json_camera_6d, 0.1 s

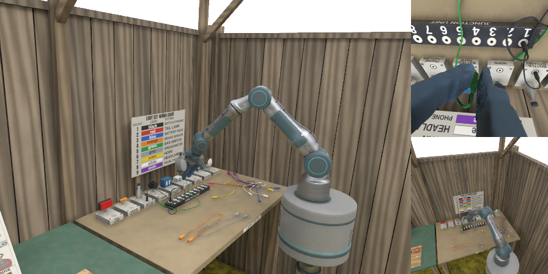R -115 216 1746, -37 78 51, -76 6 -65, 10. Base. Camera 1619, 5 -97 -23
{"arm": {"position": [-0.115, 0.216, 1.746], "rotation": [0.535, 0.622, -0.571, -0.761, 0.060, -0.646], "gripper": 0.010}, "base": [0.000, 0.000, 0.000]}

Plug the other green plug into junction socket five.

{"arm": {"position": [-0.103, 0.249, 1.782], "rotation": [0.550, 0.600, -0.581, -0.756, 0.063, -0.651], "gripper": 0.006}, "base": [0.000, 0.000, 0.000]}
